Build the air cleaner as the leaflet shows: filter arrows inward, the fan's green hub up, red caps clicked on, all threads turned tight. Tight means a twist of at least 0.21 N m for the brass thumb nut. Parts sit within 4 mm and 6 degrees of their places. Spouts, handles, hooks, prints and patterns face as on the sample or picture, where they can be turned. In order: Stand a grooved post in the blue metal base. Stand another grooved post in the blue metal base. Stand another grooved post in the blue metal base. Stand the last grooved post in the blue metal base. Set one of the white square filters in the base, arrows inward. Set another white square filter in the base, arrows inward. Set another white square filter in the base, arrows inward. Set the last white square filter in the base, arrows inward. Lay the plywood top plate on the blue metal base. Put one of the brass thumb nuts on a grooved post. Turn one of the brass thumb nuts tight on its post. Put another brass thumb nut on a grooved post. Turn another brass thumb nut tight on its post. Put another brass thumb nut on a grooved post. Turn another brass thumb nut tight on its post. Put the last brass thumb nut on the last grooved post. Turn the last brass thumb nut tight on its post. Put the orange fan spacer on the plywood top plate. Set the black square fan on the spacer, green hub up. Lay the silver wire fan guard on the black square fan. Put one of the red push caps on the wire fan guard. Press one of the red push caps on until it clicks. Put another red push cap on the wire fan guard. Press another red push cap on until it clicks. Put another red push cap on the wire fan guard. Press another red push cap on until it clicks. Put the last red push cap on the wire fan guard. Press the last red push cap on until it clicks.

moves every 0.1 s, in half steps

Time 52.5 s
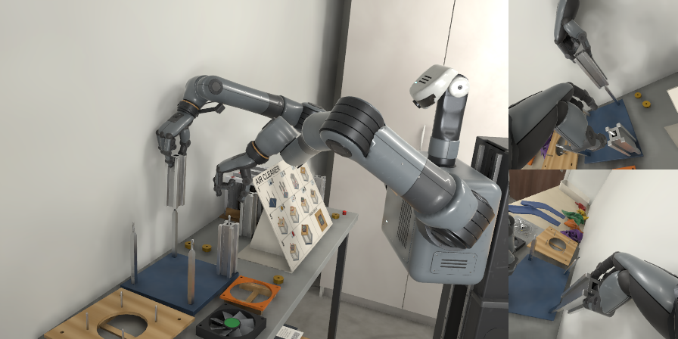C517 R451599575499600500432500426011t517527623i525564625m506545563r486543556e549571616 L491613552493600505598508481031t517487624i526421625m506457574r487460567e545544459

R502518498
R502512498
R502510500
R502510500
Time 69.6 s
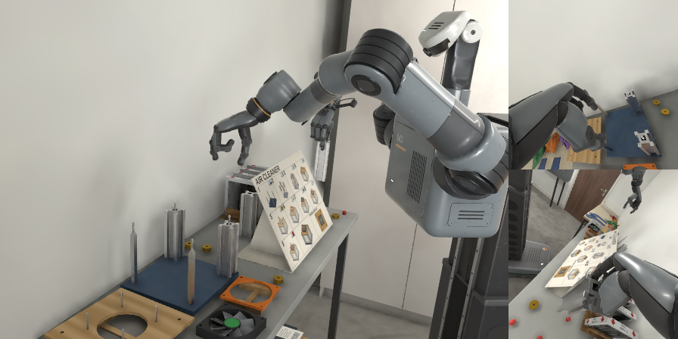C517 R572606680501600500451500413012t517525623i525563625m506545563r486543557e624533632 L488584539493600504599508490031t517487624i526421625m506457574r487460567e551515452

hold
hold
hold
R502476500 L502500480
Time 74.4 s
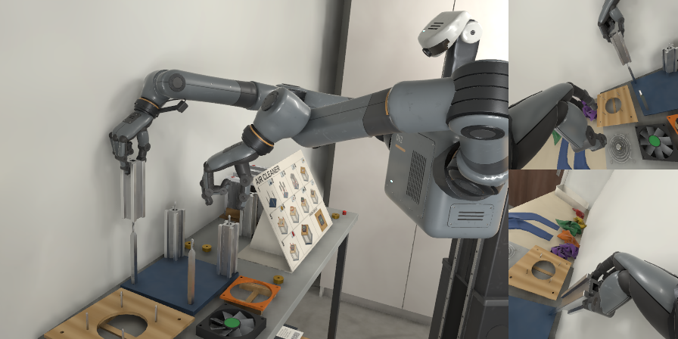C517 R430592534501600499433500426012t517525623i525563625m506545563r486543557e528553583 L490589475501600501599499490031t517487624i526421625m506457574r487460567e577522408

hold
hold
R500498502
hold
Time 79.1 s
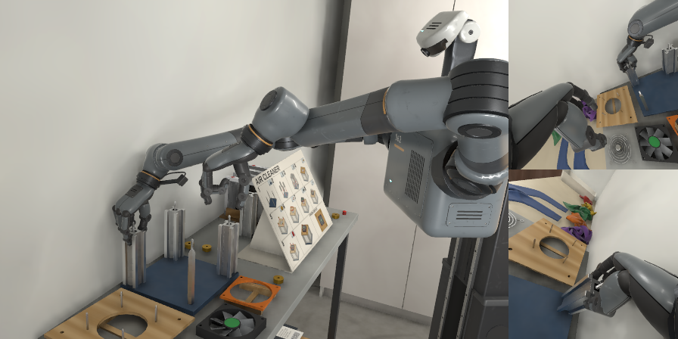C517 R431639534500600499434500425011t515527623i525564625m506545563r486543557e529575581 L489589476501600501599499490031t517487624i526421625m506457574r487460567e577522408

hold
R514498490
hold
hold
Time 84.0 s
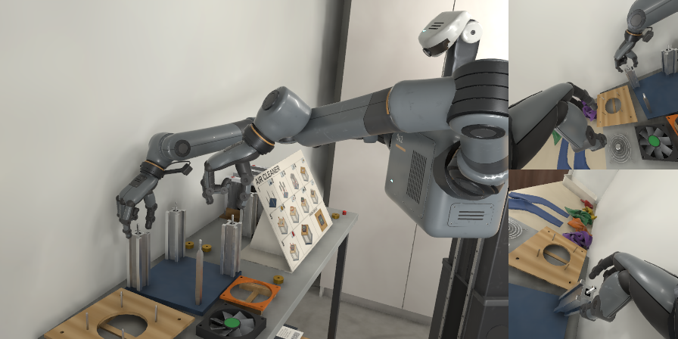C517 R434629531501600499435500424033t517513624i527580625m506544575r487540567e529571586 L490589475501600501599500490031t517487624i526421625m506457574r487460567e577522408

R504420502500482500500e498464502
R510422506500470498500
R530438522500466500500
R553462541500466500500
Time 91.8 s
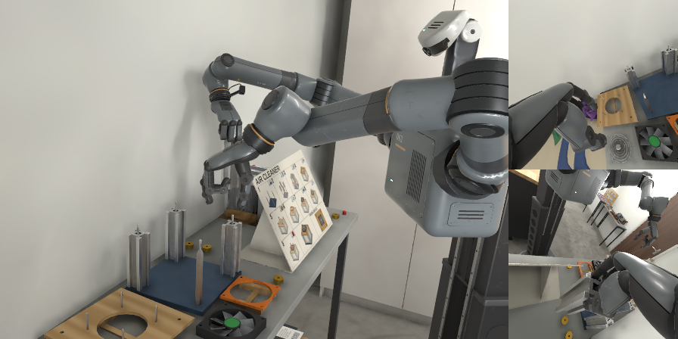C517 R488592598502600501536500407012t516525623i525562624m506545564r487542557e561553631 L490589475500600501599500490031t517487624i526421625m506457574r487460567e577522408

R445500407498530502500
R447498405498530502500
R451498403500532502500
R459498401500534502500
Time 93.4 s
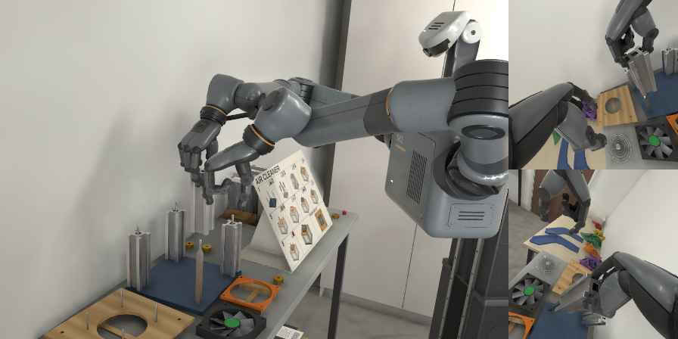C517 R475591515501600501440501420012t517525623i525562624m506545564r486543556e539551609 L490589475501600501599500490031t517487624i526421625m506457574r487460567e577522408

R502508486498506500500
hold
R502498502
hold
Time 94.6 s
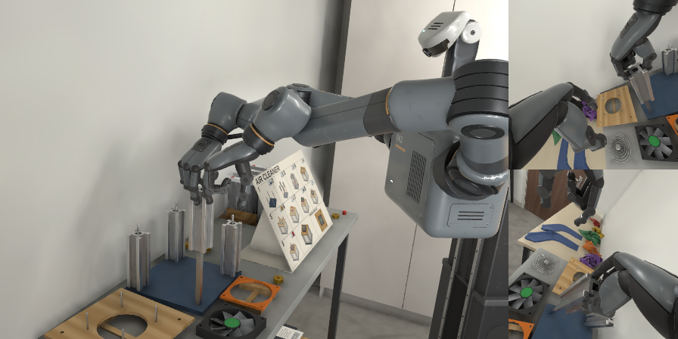C517 R475602513499600500438499421012t517525623i525562624m506545564r486543556e538556609 L490589475501600501599500490031t517487624i526421625m506457574r487460567e577522408

R502514500
R502512500
R500512500
R500510500
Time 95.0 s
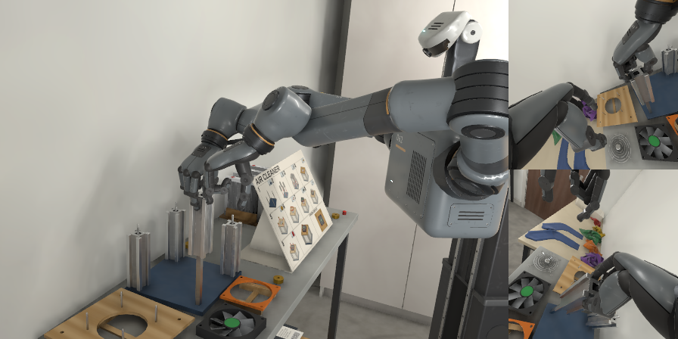C517 R475605513499600500438499421012t517525623i525562624m506545564r486543556e538557609 L490589475500600501599500490031t517487624i526421625m506457574r487460567e577522408

R502508500
R502504500
hold
hold
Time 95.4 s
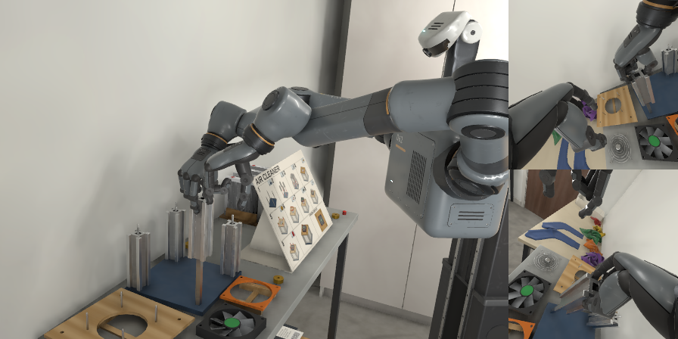C517 R475607513499600500438499421012t517525623i525562624m506545564r486543556e538558609 L490589475500600501599500490031t517487624i526421625m506457574r487460567e577522408

Rt503521494
R502500500
R502514500
R500534500
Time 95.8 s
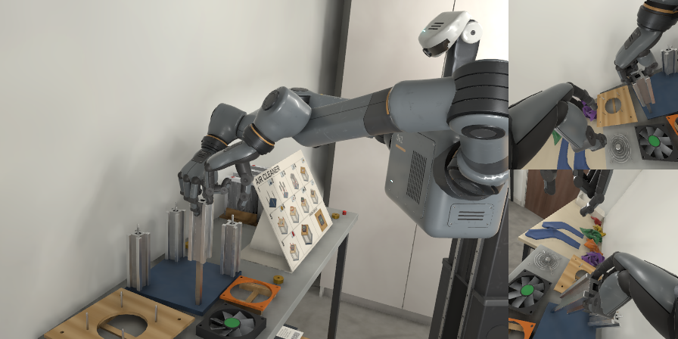C517 R475609513499600500438499421012t516525623i525562624m506545564r486543556e538559609 L490589475500600501599500490031t517487624i526421625m506457574r487460567e577522408

R500552500
R500562500e496524496
R502570500e498526496
R502572500e500532496
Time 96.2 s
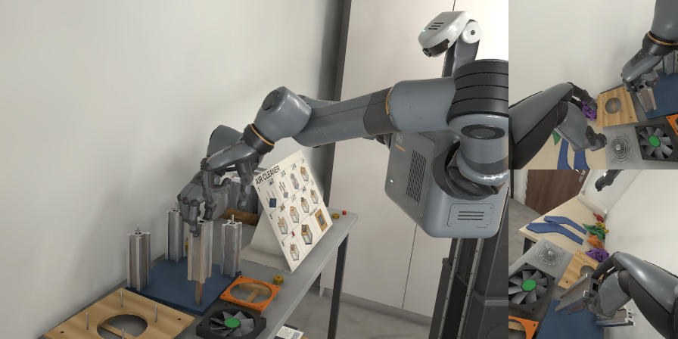C517 R475623513499600500438499421012t516525623i525562624m506545564r486543556e538564609 L490588475500600501599500490031t517487624i526421625m506457574r487460567e577522408

R502572500e502536498
R502570500e500536494
R500556500e498528492
R500538502e500518496
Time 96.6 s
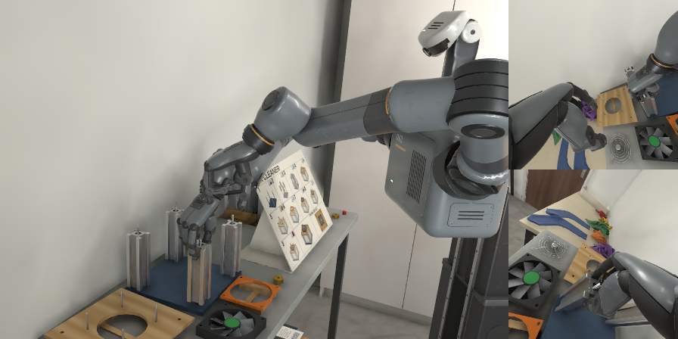C517 R475637513499600500438499421012t516525623i525562624m506545564r486543556e538571607 L490589475501600501599500490031t517487624i526421625m506457574r487460567e577522408

R502518500e502510500
Re502502502
hold
hold
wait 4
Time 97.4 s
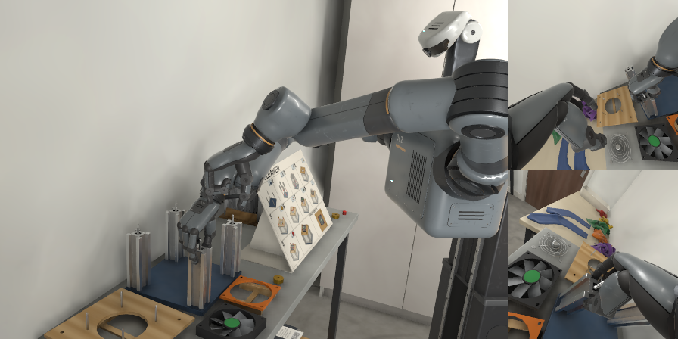C517 R475639513499600499438499421012t516525623i525562625m506545564r486543556e538573607 L490589475500600501599500490031t517487624i526421625m506457574r487460567e577522408

hold
Rt503511498i499490497
Rt500501500i500499500
Rt500499500i500501500
Rt500499500i500501500
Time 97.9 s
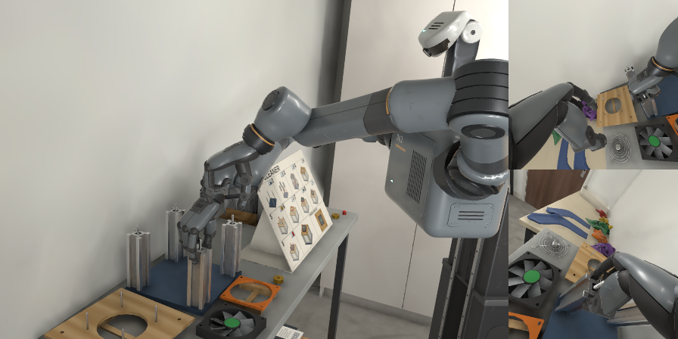C517 R475639513499600499438499422015t516523623i525564625m506545564r486543556e538573607 L490589475500600501599500490031t517487624i526421625m506457574r487460567e577522408

Rt500498500i500502500
Rt500498500i500502500
Rt501492500i501510500m500499504r500499504
Rt501490500i501513500m500500506r500497506
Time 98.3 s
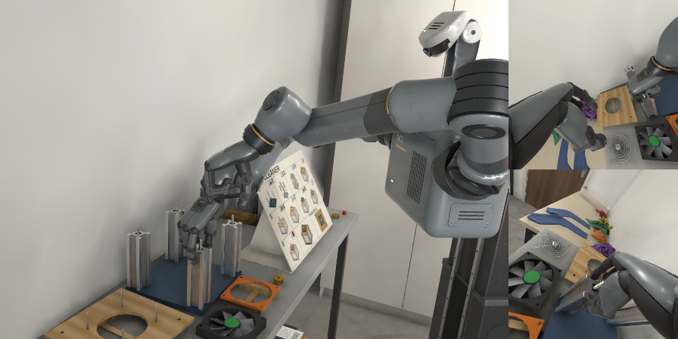C517 R475638513499600499438499421022t516519623i526570625m506544566r487542558e538573607 L490589475500600501599500490031t517487624i526421625m506457574r487460567e577522408

Rt501493500m500500506r500497507
Rm500500506r500499506
Rm500499505r500500505
Ri500501500m500499504
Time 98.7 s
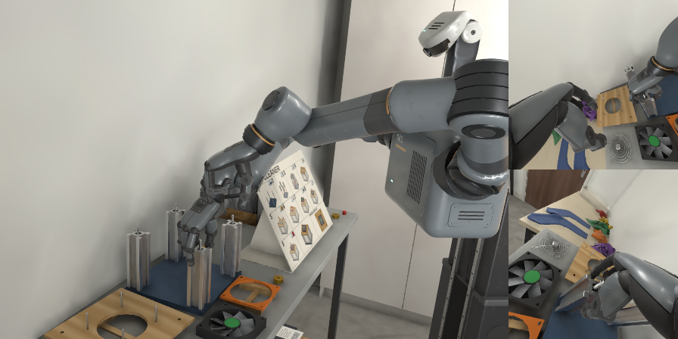C517 R475638513499600499438499421031t517514623i526579625m506544573r487540565e538573607 L490589475500600501599500490031t517487624i526421625m506457574r487460567e577522408

hold
Rm500500501
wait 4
R500502500
hold
hold
hold
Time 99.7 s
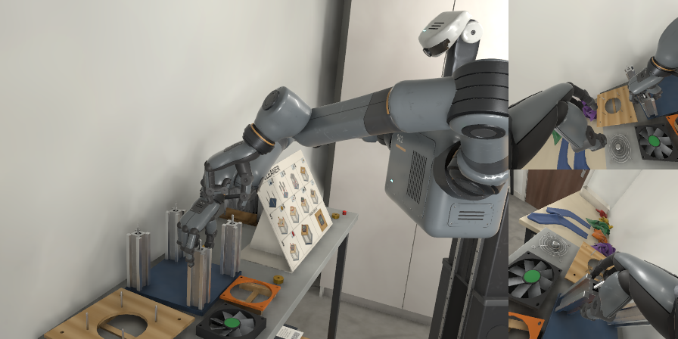C517 R475639513499600499438499421031t517513623i526579625m506544574r487540566e538573607 L490589475500600501599500490031t517487624i526421625m506457574r487460567e577522408

R500484500
R500466500
R500450500
R504444500
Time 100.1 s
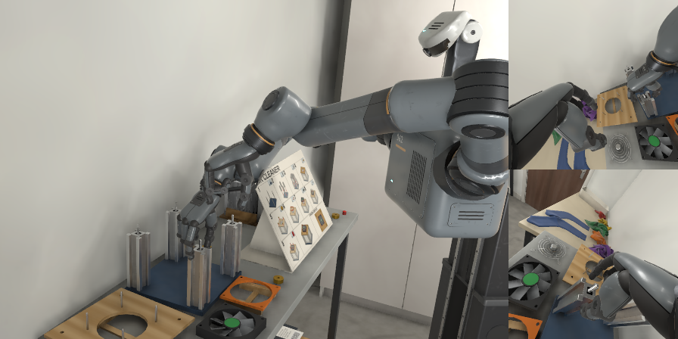C517 R475632513499600499438499421031t517513623i526579625m506544574r487540566e538570608 L490589475500600501599500490031t517487624i526421625m506457574r487460567e577522408

R520440502
R538444505
R554468505
R560492505e520486528
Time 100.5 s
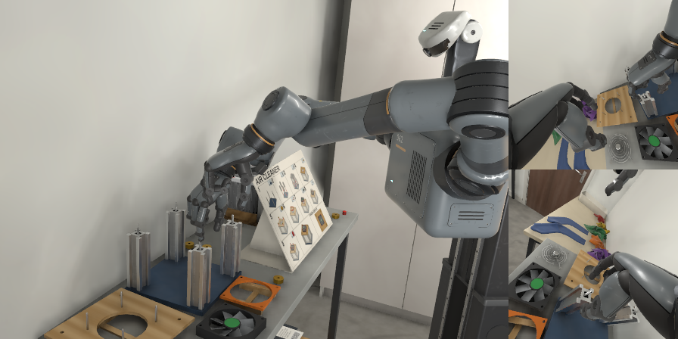C517 R482622514499600499438499422031t517513623i526579625m506544575r487540566e541565612 L490589475501600501599500490031t517487624i526421625m506457574r487460567e577522408

R550508505e516496520 Le500504500
R532512502e510504512
R514510500
R504506500
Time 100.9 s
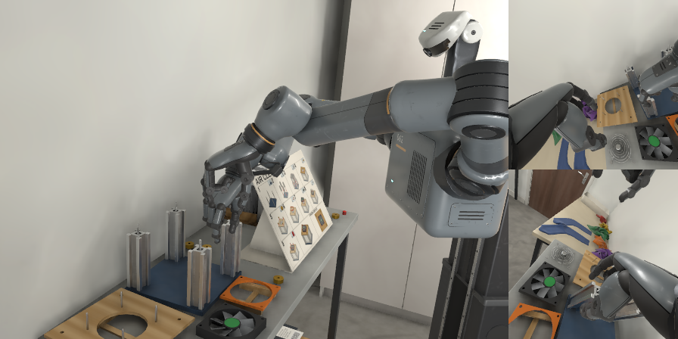C517 R490624515499600499438499422031t517513623i526579625m506544575r487540566e543565616 L490588475500600501599500490031t517487624i526421625m506457574r487460567e577522408

hold
hold
B500500498
B500500489
B500500473
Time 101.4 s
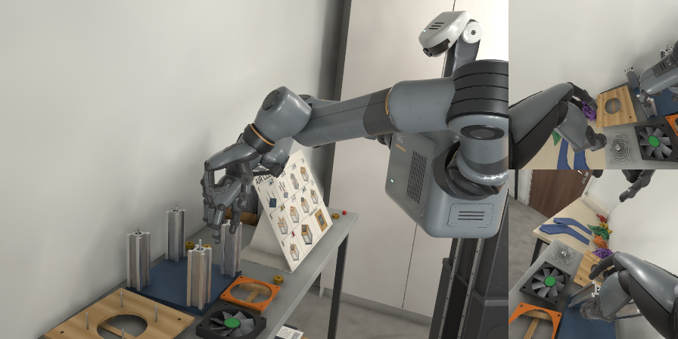C517 R490624515499600499438499422031t517513623i526579625m506544575r487540566e544565616 L490589475500600501599500489031t517487624i526421625m506457574r487460567e576522408

R500500504 L500500504 B500500460
B500500461
B500500477
hold
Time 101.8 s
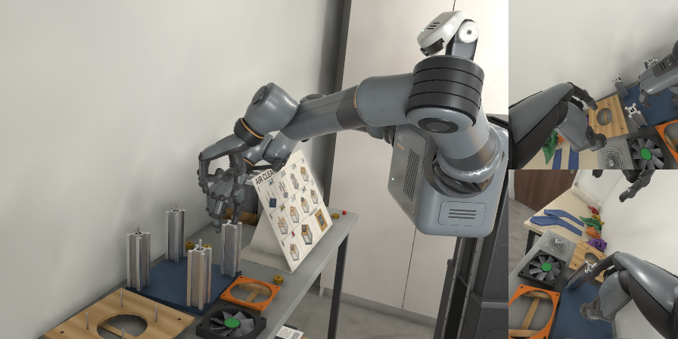C517 R490624531499600499430499429031t517513623i526579625m506544575r487540566e555565625 L486589492501600500598499478031t517487624i526421625m506457574r487460567e565522414

R501498492 L501498490
hold
R500500496
hold
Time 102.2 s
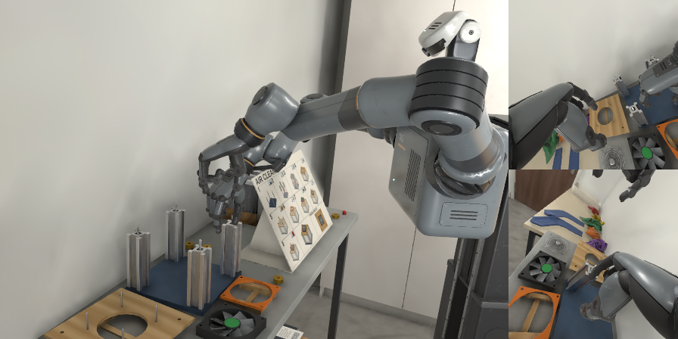C517 R490624529499600500430499428031t517513623i526579625m506544575r487540566e554565624 L486588489501600501598500479031t517487624i526421625m506457574r487460567e566522414

hold
hold
hold
hold
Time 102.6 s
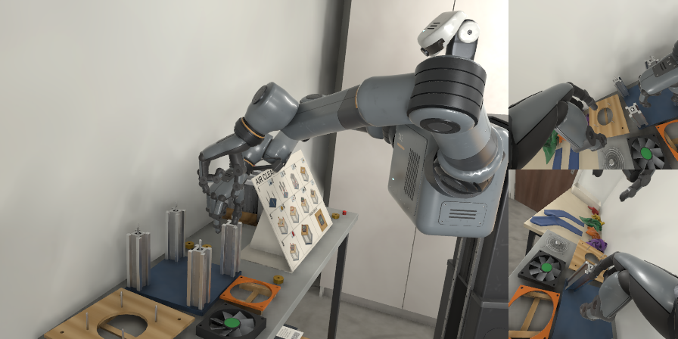C517 R490624529499600499430499428031t517513623i526579625m506544575r487540566e554565624 L486588490501600500598500479031t517487624i526421625m506457574r487460567e566522414

hold
Rt500499500i500502500m500500501
Rt500493501i501509501m500502514r500499506
Rt500484501i502517501m500515535r500504529
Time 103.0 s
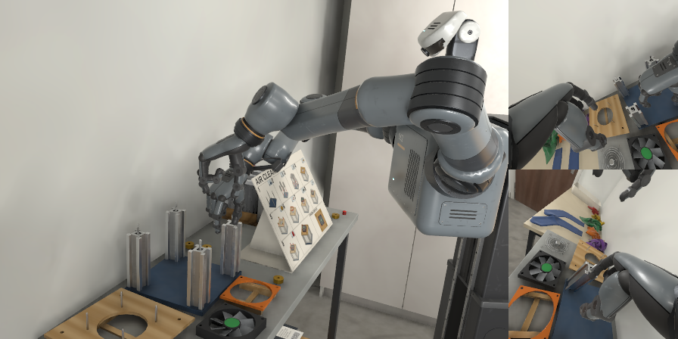C517 R490624529499600500430499428034t517512624i527582625m506543578r487540567e554565624 L486588490501600501598500479031t517487624i526421625m506457574r487460567e566522414

Rt500479499i502523498m500545546r498533552
Rt500480497i502516498m500554535r495562547
Ri501511498m500545516r495562526
Rm500526503r497533506
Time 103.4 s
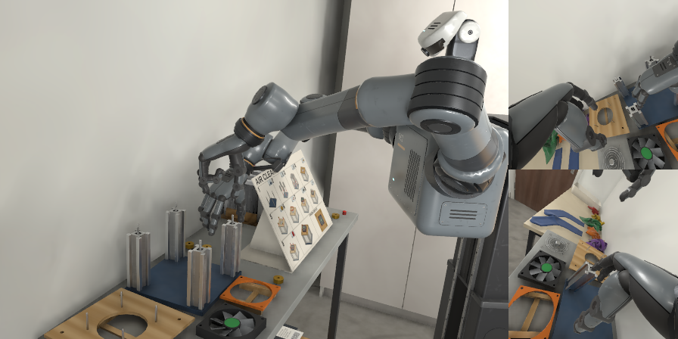C517 R490624529499600500430499429094t516489622i529605624m506594625r483591623e554565624 L486588490501600501598500479031t517487624i526421625m506457574r487460567e566522414

Rm500513500r499514498
Rr499506498
hold
hold
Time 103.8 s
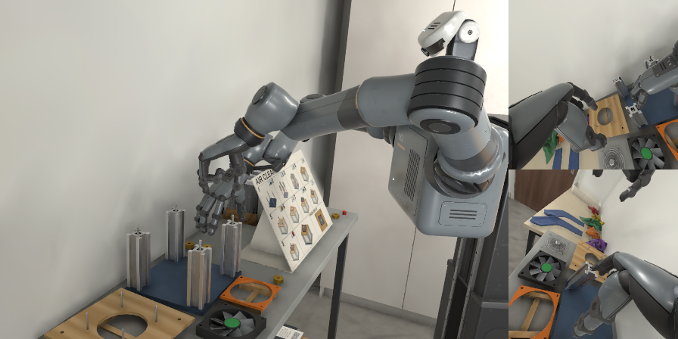C517 R490624529499600500430499429096t516487621i529605624m506607625r482606621e554565624 L486588490501600501598500479031t517487624i526421625m506457574r487460567e566522414

Rr500501500
Rt500503501i500499500r500498500
R499498512t500514502i499494501m500494500r501493500
R499496532500498502500t500519502i499489501m500488500r501487500
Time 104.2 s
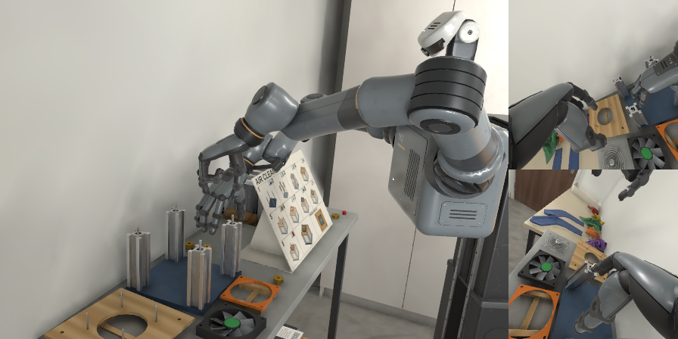C517 R490624531499600500430499428090t516494623i528598626m506604625r482602621e554565625 L486588490501600501598500479031t517487624i526421625m506457574r487460567e566522414

R499492558502496502500i499490499r501487500
R497488581502496502500t500513500m500489500r501487500
R497486597502496502500t500513500i500494499m500488500r501487500
R497486603504496502500t500515500i499491500m500488500r501488500
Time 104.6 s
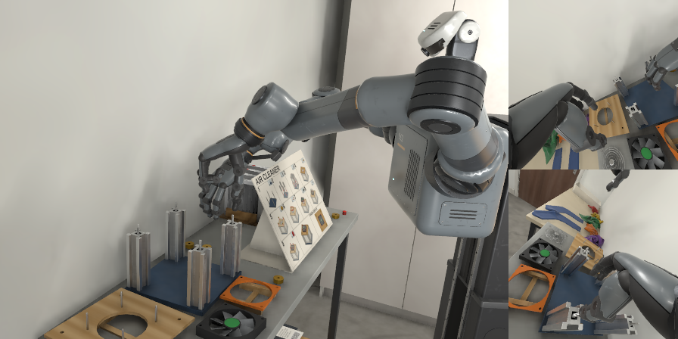C517 R489621549497600501433499426060t516512624i527589625m506589625r484585621e564560632 L486588490501600501598500479031t517487624i526421625m506457574r487460567e566522414

R495486603504494504500t500507500i499487500m500488500r501488500
R494484605504494504500t500503500i499489500m500488500r501489500
R496486605504496502500t500501500i499490500m500489500r500495500
R498488605502494502500i500495500m500495500r500496500e550468517
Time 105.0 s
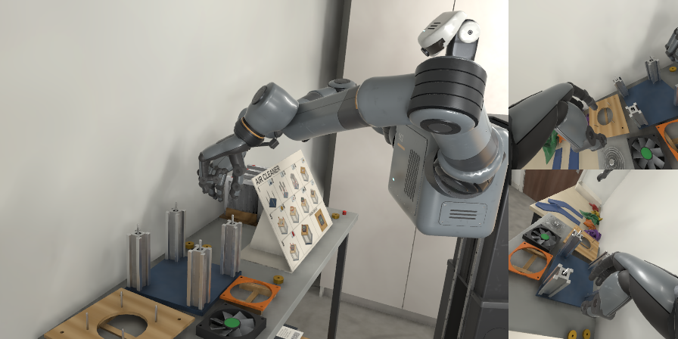C517 R488618572494600504436499423040t516518624i526575625m506575625r485574621e576554639 L486588490501600501598500479031t517487624i526421625m506457574r487460567e566522414

R500490604502494502500t500502500i500496500m500496500
R502492604504494504500t500503500
R504496606504494502500t501504499i500496499m500497499
R506496606504494502500t500502500i500499500m500499500
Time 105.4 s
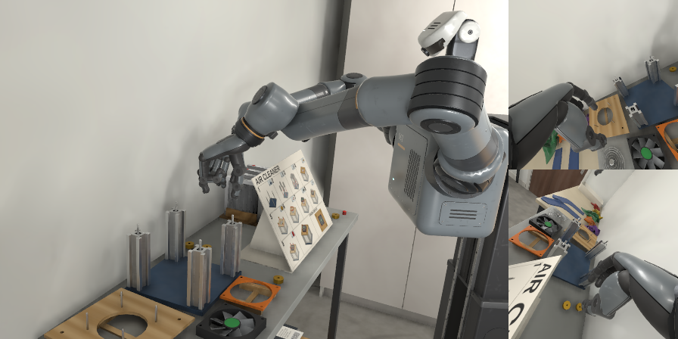C517 R489617595492600505439499421033t517521623i526571624m506572624r485573621e586549642 L486588490501600501598500479031t517487624i526421625m506457574r487460567e566522414

R510498606504494504500
R512500605504496504500
R516500605504496504500
R522500604502494502500
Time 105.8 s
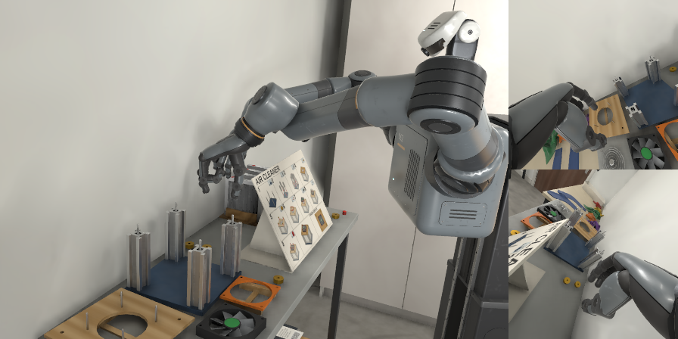C517 R492617618489599507442499418034t517521624i526572625m506572625r485573621e593546643 L486588490501600501598500479031t517487624i526421625m506457574r487460567e566522414

R526500602502494502500
R530500602504494504500
R533502601504494504500
R537504599502494502500
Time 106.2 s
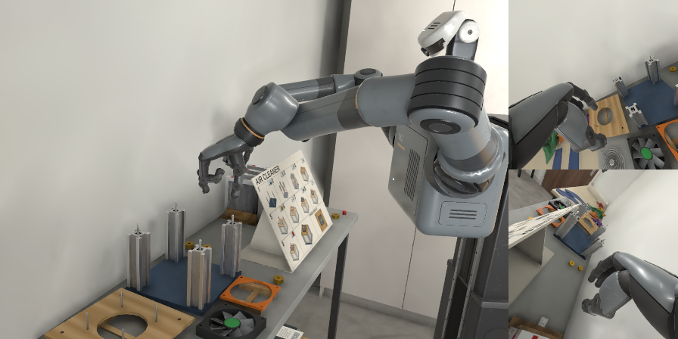C517 R497617638486599508445499416034t517521624i526572625m506572625r485573621e598545643 L486588490501600501598500479031t517487624i526421625m506457574r487460567e566522414

R539506599502494502500
R539510599504494504500
R541514597504496504500
R543516594502496502500
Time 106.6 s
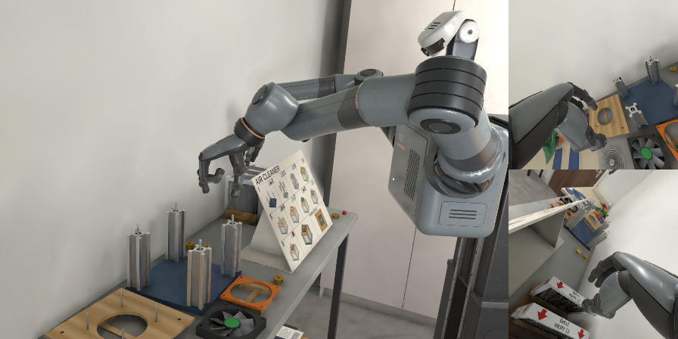C517 R506619659483598509449500414034t517521624i526572625m506572625r485573621e599545643 L486588490501600501598500479031t517487624i526421625m506457574r487460567e566522414

R545516594502494502500
R545518594502494504500
R545520594502496504500e474522500
R547520594504496502500
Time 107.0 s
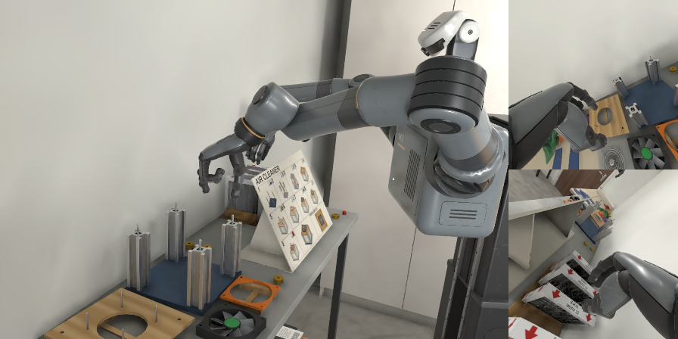C517 R517623683480597510453499412034t517521624i526572625m506572625r485573621e595550644 L486588490500600501598500479031t517487624i526421625m506457574r487460567e566522414

R540516585504496504500
R535516573502496502500
R528514562502496502500
R518522539e440554483
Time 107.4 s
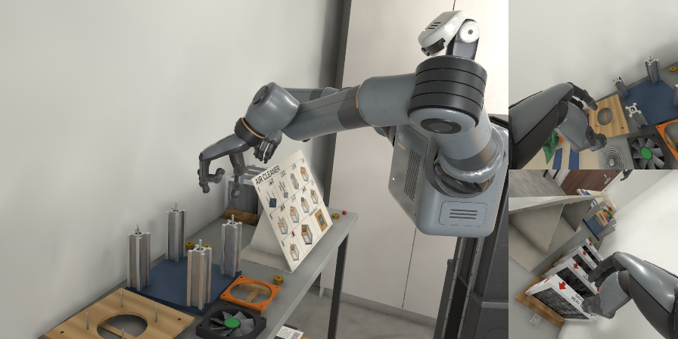C517 R523627698477597510456499410034t517521624i526572625m506572625r485573621e584560642 L486588490500600501598500479031t517487624i526421625m506457574r487460567e566522414

R510530517e457542486
R507522505e473524488
Re487508493
hold
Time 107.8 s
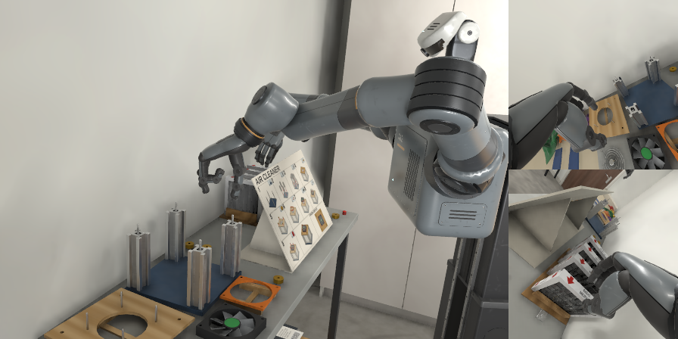C517 R524630699477597511456500410034t517521624i526572625m506572625r485573621e577566640 L486588490501600501598500479031t517487624i526421625m506457574r487460567e566522414

hold
hold
hold
R498500500
R498498500
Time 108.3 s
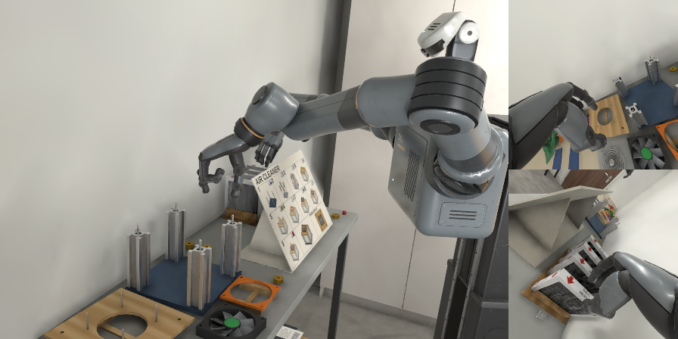C517 R524630699477597511456500410034t517521624i526572625m506572625r485573621e577566640 L486588490501600501598500479031t517487624i526421625m506457574r487460567e566522414

hold
hold
hold
R496510496500498500500e498512498 Le498500500
R496520496e502524498 Le498500500
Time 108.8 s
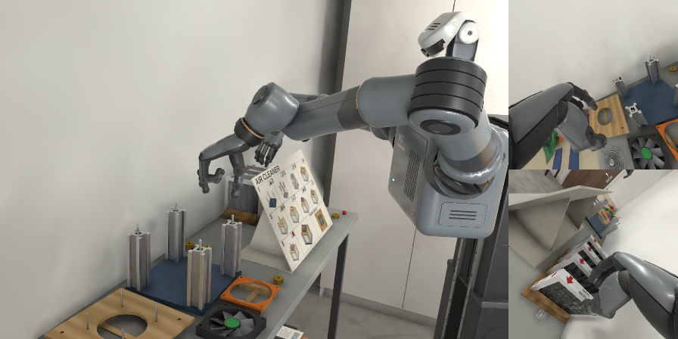C517 R523631699477597511457500410034t517521624i526572625m506572625r485573621e576567639 L486588490500600501598500479031t517487624i526421625m506457574r487460567e566522414

R500524500500500498500e508526499
R500520502e512528499
R500516500e510528499
R502514500e504524496
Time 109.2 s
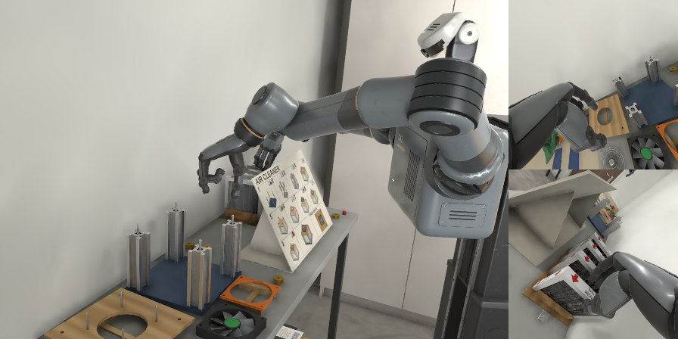C517 R523635699478597511457500410034t517521624i526572625m506572625r485573621e578574639 L486588490501600501598500479031t517487624i526421625m506457574r487460567e566523414

R502516500e493510493
R500518500e485498489
Re485496493 Le500496500
hold
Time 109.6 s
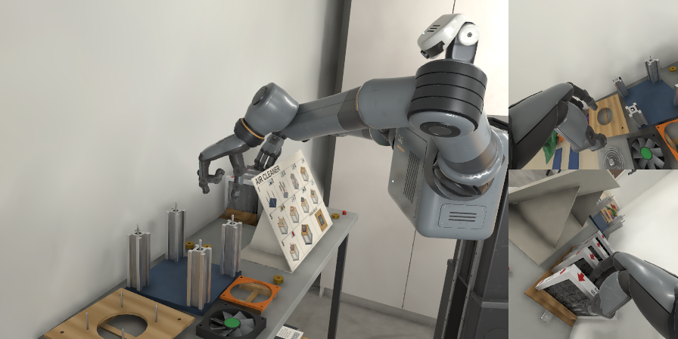C517 R524638699478597511456500410034t517521624i526572625m506572625r485573621e576575638 L486589490501600501598500479031t517487624i526421625m506457574r487460567e566523414

hold
R502500500
hold
hold
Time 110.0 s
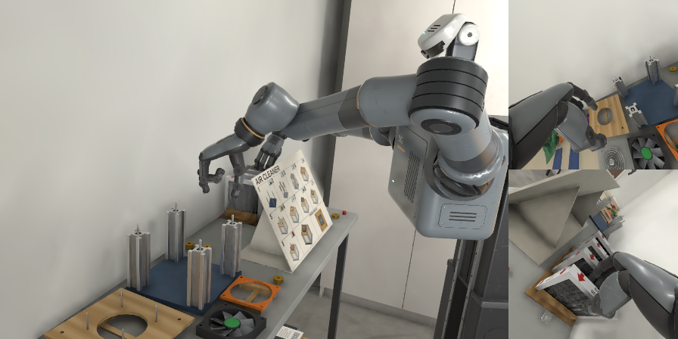C517 R524638699478597511456500410034t517521624i526572625m506572625r485573621e576575639 L486588490500600501598500479031t517487624i526421625m506457574r487460567e566522414

hold
Ri500499500m500499500e483490494
Rt500505500i500495500m500494500r500495500e483490494
Re483490494
Rt500505500i500495500m500494500e483490494
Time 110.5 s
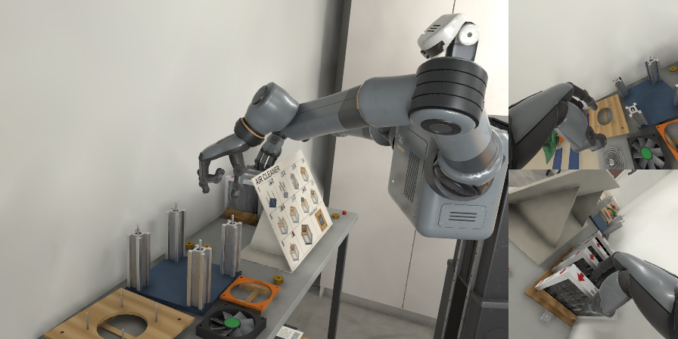C517 R524638699478597511456500410025t517525624i525567625m506567625r485568621e576575639 L486588490501600501598500479031t517487624i526421625m506457574r487460567e566522414

Rt500505500i499495500m500494500r500495500e483490494
Rt500504500i500495500m500494500r500495500e483490494
Rt500504500i499495500m500494500e483490494
Rt500499500i499494500m500499500r500495500e483490494
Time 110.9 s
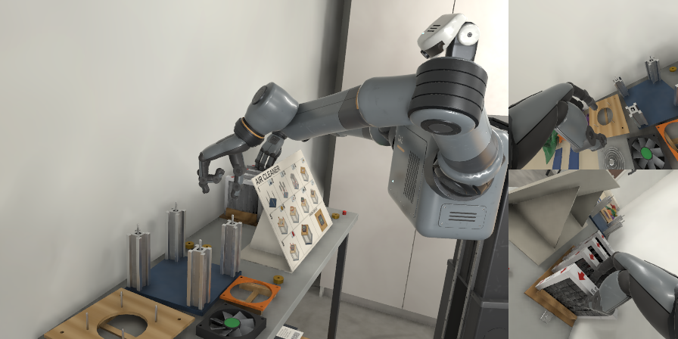C517 R524638699478597511456500410017t517528624i525562625m506561625r486563621e576575639 L486588490501600501598500479031t517487624i526421625m506457574r487460567e566522414

Ri499494500m500500499r500495500e483490494
Rt500504499i500498499m500497499r501493500e483490494
Rt501511498i500498499m500496499r501494500e483490494
Rt501516496i500497498m500495499r500499500e483490494
